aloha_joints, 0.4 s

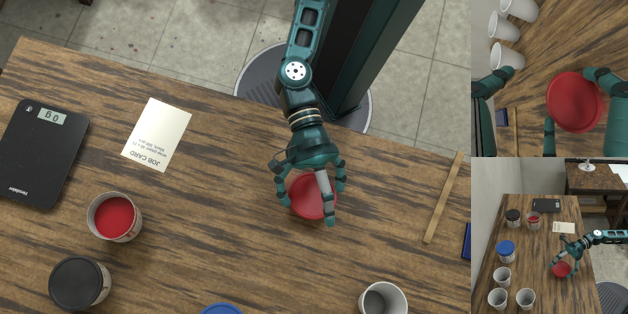R joints -47 -2 92 87 -29 93, 324 422 74, 17 73 -66, -15 -65 -75, 113, tips 0 -66 153, 55 32 152, -56 32 152. Torso joints 815. Camera 546 501 966, -13 -25 -96, -89 47 0
[-0.822, -0.040, 1.609, 1.516, -0.513, 1.617, 0.76, 0.000, -0.066, 0.153, 0.055, 0.032, 0.152, -0.056, 0.032, 0.152, 0.815]

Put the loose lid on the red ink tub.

[-0.656, 0.006, 1.728, 1.297, -0.527, 1.892, 0.66, 0.000, -0.066, 0.153, 0.049, 0.028, 0.153, -0.049, 0.029, 0.152, 0.815]
